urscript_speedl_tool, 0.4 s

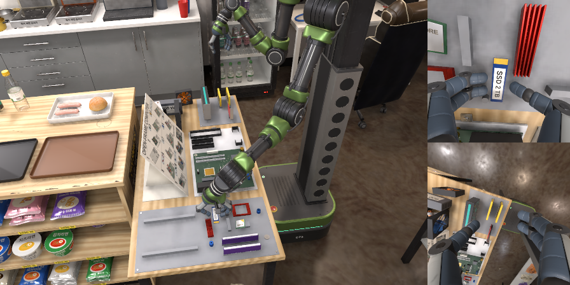R 6 773 1653, 0 100 0, 86 0 50, 65, tips 0 -42 145, 12 40 146, -12 40 146. L -38 1067 794, 0 100 -1, -99 0 -11, 33, tips 0 25 129, 12 -25 131, -12 -24 131. Base. Camera 1068, -3 65 76, 100 4 0

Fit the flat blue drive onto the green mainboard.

speedl(in_tool([0.000, 0.000, 0.000, 0.00, 0.00, 0.00]), a=5) # right
rq_move(123) # right
set_thumb([0.000, 0.000, 0.000]) # right
set_index([0.000, 0.000, 0.000]) # right
set_middle([0.000, 0.000, 0.000]) # right
speedl(in_tool([0.000, 0.001, -0.007, 0.00, 0.00, 0.00]), a=5) # left
rq_move(205) # left
set_thumb([0.000, -0.014, -0.001]) # left
set_index([0.000, 0.014, 0.000]) # left
set_middle([0.000, 0.013, 0.000]) # left
set_base([0.000, 0.000, 0.000])
